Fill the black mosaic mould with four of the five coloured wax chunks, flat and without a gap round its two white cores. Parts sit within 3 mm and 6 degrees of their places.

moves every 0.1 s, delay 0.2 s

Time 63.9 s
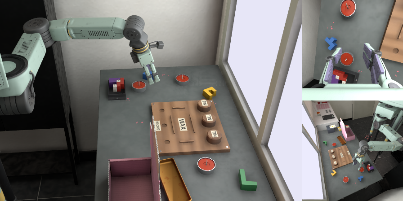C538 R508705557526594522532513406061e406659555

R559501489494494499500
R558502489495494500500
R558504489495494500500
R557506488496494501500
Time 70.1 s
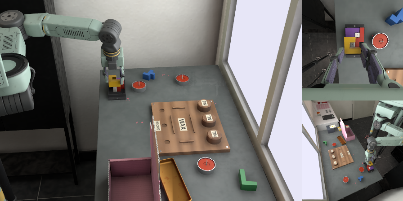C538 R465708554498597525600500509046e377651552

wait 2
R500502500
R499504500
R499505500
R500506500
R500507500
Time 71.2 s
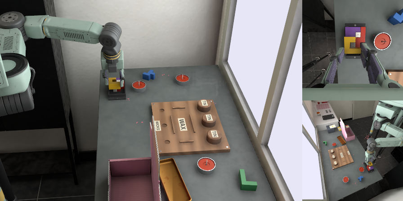C538 R465712554498597525600500509046e377653552

R500511500
R500507500
R500504500
R500502500
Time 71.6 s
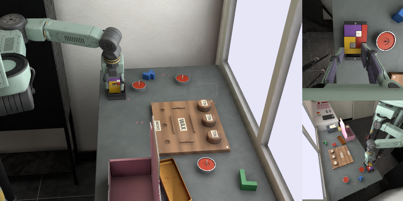C538 R465717554498597525600500509046e377655553

hold
hold
R500500500500500500510
R500500500500500500505
hold
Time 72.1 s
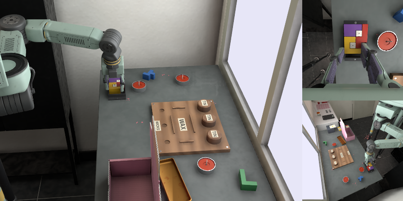C538 R465717554498597526600500509046e377655553

hold
hold
hold
R500492500
R501482499500501500500
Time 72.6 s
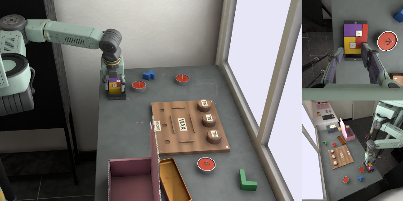C538 R465717554498597525600500509051e377655553

R504473496499503499500
R509471490499507498525
R517479480499511496500
R525490471499515495500
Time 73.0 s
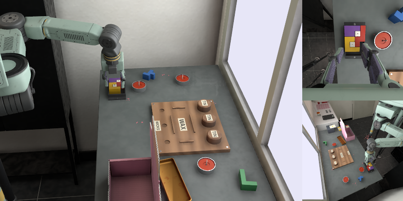C538 R466709553499597525600499506051e377651552

R531498464499517495500
R534500462499517495500
R536501460499517494500
R536501460499517495500
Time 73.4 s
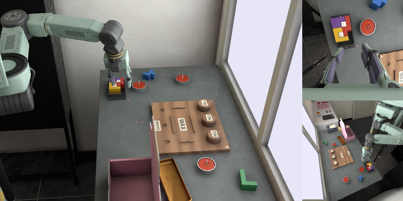C538 R476705541511597523599493485052e385651554

R535500461499517495500e535509503
R536500460500517495500
R536500460500517496500
R535500461500516497500
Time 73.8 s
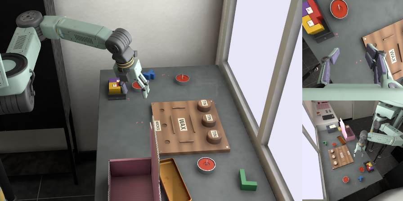C538 R491705525522596518591486462076e399654555

R536500461500516497500
R536500460501516498500
R536500460501516498500
R536500460501516499500
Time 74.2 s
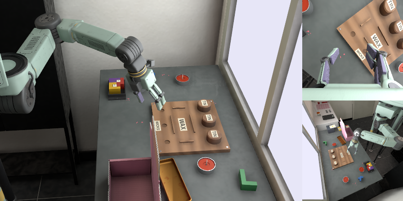C538 R506706509529595513580483442076e417654553

R535500461501516499500
R536499461502516499500
R536499461502516500500
R536500461502516500500
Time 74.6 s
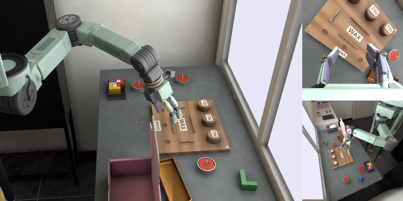C538 R521706492532594507564484425076e436653547

R537500460503516500500
R537500460503516500500
R537499459503516500500
R536500461503515500500
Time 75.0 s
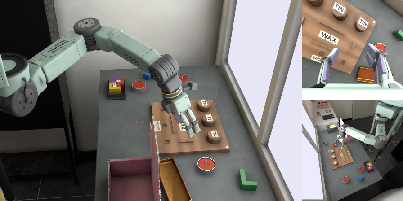C538 R536706476533594504546487412076e454652536

R536500461503516500500
R536500460503516500500
R536502461504516499500
R536504461504516498500
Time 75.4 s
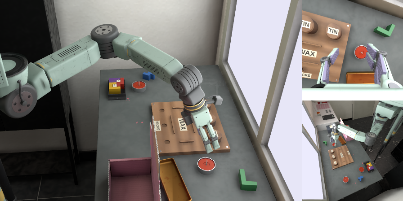C538 R551706460532595500525492404076e469652522

R535506463504515498500
R530506467503514497500
R523506476503512497500
R515505485502509497500
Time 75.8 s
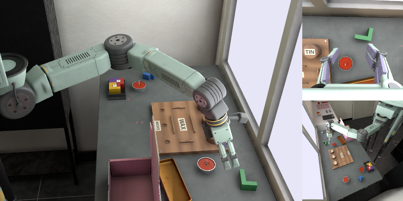C538 R565707444533595498503497400076e480653505

R507504494
R502502498500502499500
hold
R500500501500500500500
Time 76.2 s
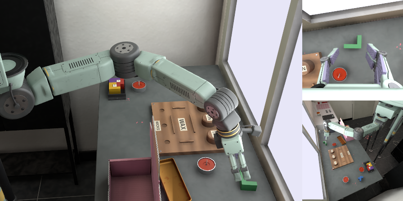C538 R570709438535594497493500400076e482654500

hold
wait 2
R502508500
R505516501
R507522500
